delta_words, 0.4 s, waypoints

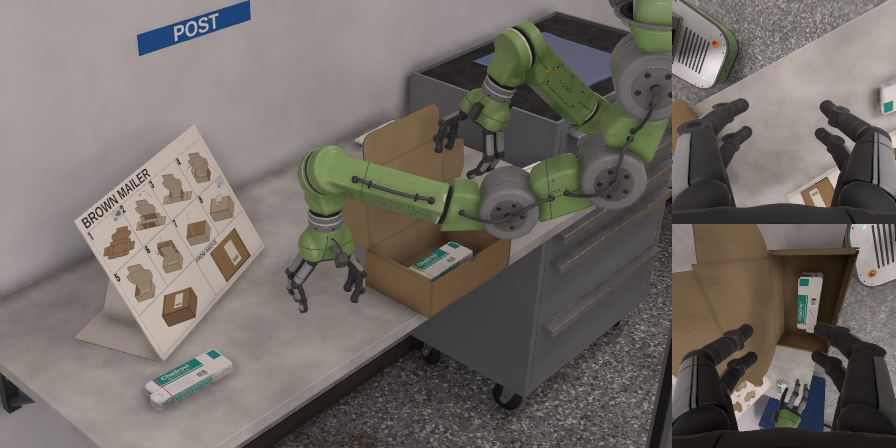R 242 904 1766, -36 93 9, 68 32 -65, 67, tips 19 -42 147, 18 42 147, -18 42 146, -18 -42 146. L -17 1050 1510, 0 100 0, -95 0 -32, 79, tips 19 48 146, 18 -48 146, -18 -47 146, -18 47 147. Base. Camera 1161, 0 51 86, 100 0 0

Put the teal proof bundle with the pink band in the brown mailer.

R right 16 up 63 away 45 tipaway 3 ccw 1 tipleft 8 open 1t500499500i500500500m500500500r500500500 L right 0 open 1t500500500i500500500m500500500r500500500 B500500500
